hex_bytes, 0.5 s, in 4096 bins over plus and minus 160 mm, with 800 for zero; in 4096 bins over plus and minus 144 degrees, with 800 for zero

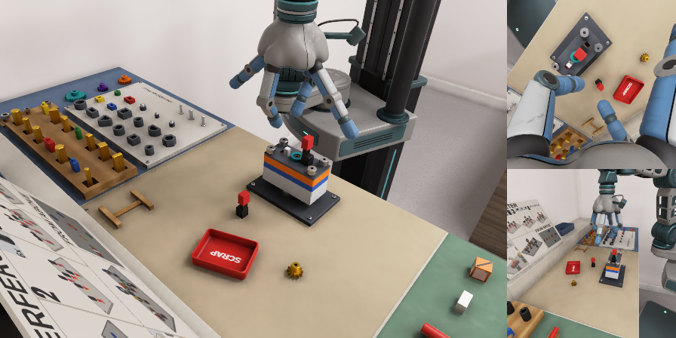R 68 321 596, 0 100 0, -67 0 -74, 34, tips 0 -27 157, 124 0 138, 0 26 157, -124 0 138. Base. Camera 537, 2 60 80, 100 -3 0

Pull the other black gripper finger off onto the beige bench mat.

9065E7953800800800C90800800800800800800800800800800800800800800800
